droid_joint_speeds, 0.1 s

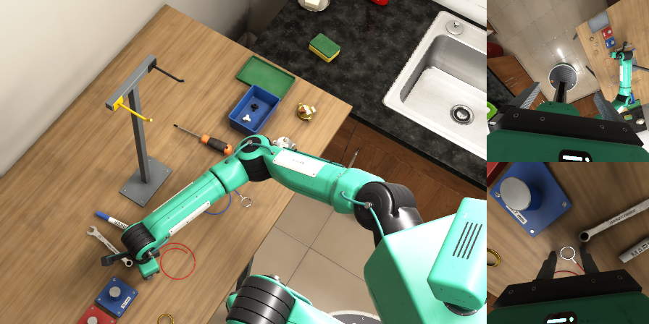R joints 39 50 -48 81 -120 84 -171, 602 -440 12, 0 -1 -100, 20 -98 1, 46. L joints 157 0 -129 60 -18 105 -136, 502 -7 739, 0 0 -100, 0 -100 0, 110. Torso joints 793. Camera 650 188 1781, -21 -43 -88, -94 33 6

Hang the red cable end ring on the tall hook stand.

[0.00, -0.01, 0.00, -0.01, 0.00, 0.00, -0.01, 0.58, -0.01, -0.01, 0.00, -0.01, 0.00, 0.00, 0.00, 0.00, 0.000]
